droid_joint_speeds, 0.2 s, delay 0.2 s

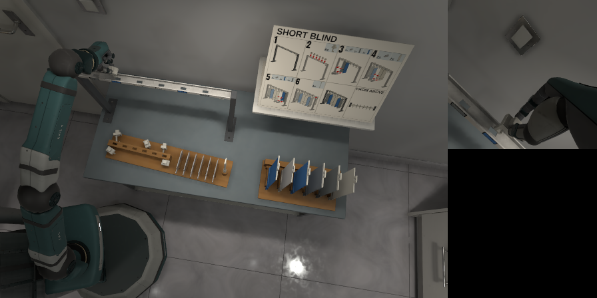R joints -62 31 41 70 -11, 353 577 422, 12 -2 -99, 33 95 2, 2, tips 16 34 125, 16 58 127, 6 45 64. Torso joints 474. Base. Camera 619 -6 1316, 6 27 -96, 99 -17 1

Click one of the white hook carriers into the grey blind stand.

[0.00, -0.02, 0.09, -0.07, 0.00, 1.00, 0.000, 0.000, 0.000, 0.000, 0.000, 0.000, 0.000, 0.000, 0.000, 0.000, 0.000, 0.000, 0.00]
